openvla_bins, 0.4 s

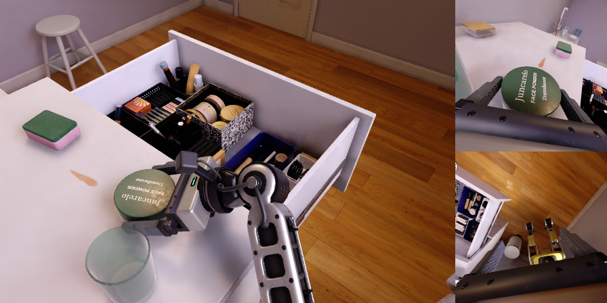R 515 -221 546, 0 70 71, 100 -7 7, 110. L -135 76 558, -89 13 43, 23 -69 68, 110. Camera 729, 0 -70 -71

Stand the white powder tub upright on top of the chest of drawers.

128 128 128 128 128 128 255 139 127 123 128 130 126 255
